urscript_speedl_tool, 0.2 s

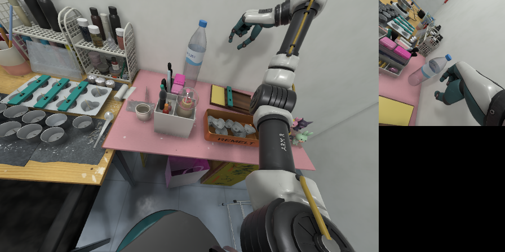R 228 158 582, -19 94 27, -93 -27 26, 16, tips 15 25 124, 15 69 125, 6 43 74, -10 40 66, -22 39 59. Base. Head -38 36. Camera 429, 17 78 61, 98 -21 0

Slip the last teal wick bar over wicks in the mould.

speedl(in_tool([0.017, -0.183, 0.158, 0.27, 0.16, -0.19]), a=5)
rq_move(212)
set_thumb([0.000, 0.000, 0.000])
set_index([0.000, 0.000, 0.000])
set_middle([0.000, 0.000, 0.000])
set_ring([0.000, 0.000, 0.000])
set_little([0.000, 0.000, 0.000])
set_base([0.000, 0.000, 0.00])
set_head([0.00, 0.00])
